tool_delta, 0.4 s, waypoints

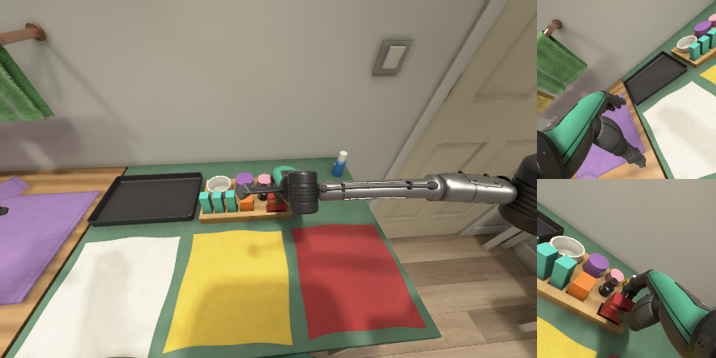R 31 416 363, -5 98 20, -7 -20 98, 22, tips 15 28 124, 24 64 125, 6 65 125, -10 42 56, -22 42 51. L -453 273 142, -1 100 -1, 9 -1 -100, 96, tips 15 12 123, 21 -106 124, 4 -106 125, -13 -107 122, -28 -104 102. Base. Head -5 36. Camera 1283, 1 70 72, 100 -1 0

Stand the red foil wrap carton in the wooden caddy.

R500498510500500500485t502517495i499492498m500493497r500500500l500500500 E500500
